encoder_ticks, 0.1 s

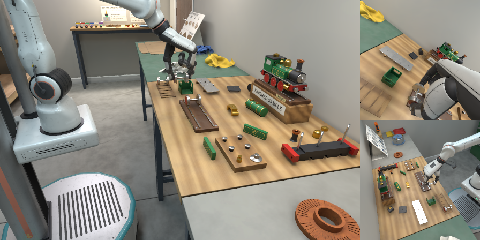R joints 24 -11 118 -1 44 -28, 538 -158 968, 0 1 -100, 97 -23 0, 31, tips 21 30 177, 21 101 178, 9 63 90, -15 61 80, -31 59 72. Torso joints 362. Base. Camera 131 -967 1260, 39 78 -48, 90 -44 1
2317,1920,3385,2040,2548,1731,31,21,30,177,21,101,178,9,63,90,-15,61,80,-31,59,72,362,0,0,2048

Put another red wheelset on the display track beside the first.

2393,1964,3338,2094,2566,1617,16,22,47,173,24,84,174,9,63,89,-15,61,79,-31,59,73,362,0,0,2048
